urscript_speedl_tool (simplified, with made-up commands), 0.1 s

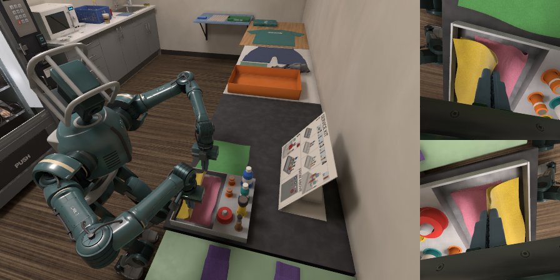R -86 762 523, 2 99 12, -97 -1 25, 2. L -35 765 720, -4 99 -10, 97 1 -25, 2. Base. Camera 863, -1 64 77, 100 2 0

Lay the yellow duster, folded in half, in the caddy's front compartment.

right: speedl(in_tool([0.009, -0.061, 0.043, 0.00, 0.00, 0.00]), a=5)
right: rq_move(255)
left: speedl(in_tool([0.005, 0.059, 0.044, 0.00, 0.00, 0.00]), a=5)
left: rq_move(255)
set_base([0.000, 0.000, 0.00])
